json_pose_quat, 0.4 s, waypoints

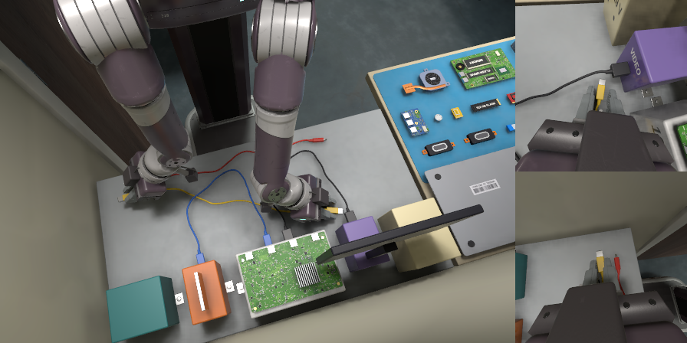R 385 -288 61, 1 -64 -77, -100 -3 1, 13. L 537 150 23, 22 61 -76, 94 -35 0, 26. Base. Camera 684 -57 813, -34 8 -94, 27 96 -1
{"right": {"position": [0.385, -0.288, 0.061], "rotation": [0.239, 0.676, -0.654, 0.242], "gripper": 0.013}, "left": {"position": [0.537, 0.150, 0.023], "rotation": [0.197, -0.772, -0.535, -0.281], "gripper": 0.026}, "base": [0.000, 0.000, 0.000]}

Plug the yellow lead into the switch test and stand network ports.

{"right": {"position": [0.384, -0.287, 0.062], "rotation": [0.242, 0.679, -0.649, 0.244], "gripper": 0.000}, "left": {"position": [0.537, 0.153, 0.020], "rotation": [0.196, -0.772, -0.535, -0.282], "gripper": 0.000}}
